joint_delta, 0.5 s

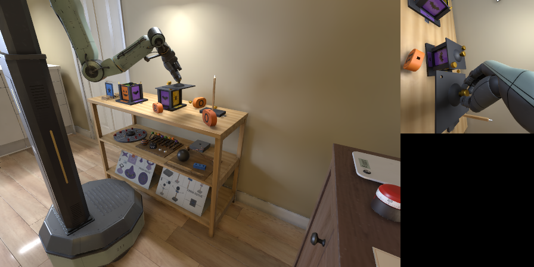R joints 43 6 118 37 -93 -88, 519 -236 1004, 37 -34 -86, 67 74 0, 16, tips 20 39 148, 31 74 150, 8 74 149, -14 52 67. Torso joints 741. Base. Camera -275 -1096 1185, 69 59 -42, 66 -75 3

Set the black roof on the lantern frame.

R357438654429478639485t502523492i498489496m500489495r500500500 B500500500
